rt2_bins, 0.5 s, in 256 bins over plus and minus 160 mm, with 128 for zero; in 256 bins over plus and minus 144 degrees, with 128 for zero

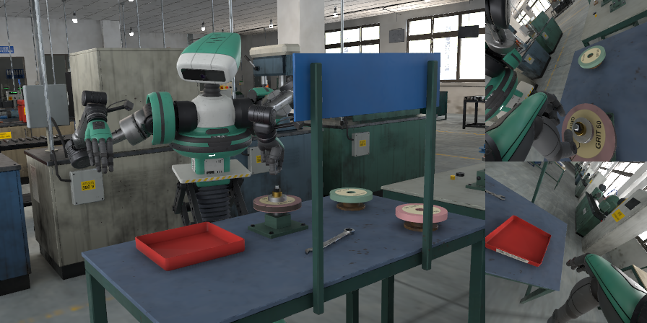R 373 -417 232, 0 1 -100, 100 1 0, 96, tips 15 -12 123, 21 106 124, 4 106 125, -13 107 122, -28 104 102. L 498 76 175, 0 -1 -100, 81 -58 1, 15, tips 17 -25 106, 17 -69 107, 6 -43 74, -10 -40 66, -21 -39 59. Base. Camera 1863 -479 475, -94 31 -17, 32 95 -4

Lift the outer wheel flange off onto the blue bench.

0 128 128 128 128 128 128 0 128 128 128 128 128 128 128 128 128 128 128 128 128 128 128 124 126 103 129 128 128 213 128 128 128 128 128 128 128 128 128 128 128 128 128 128 128 128 128 128
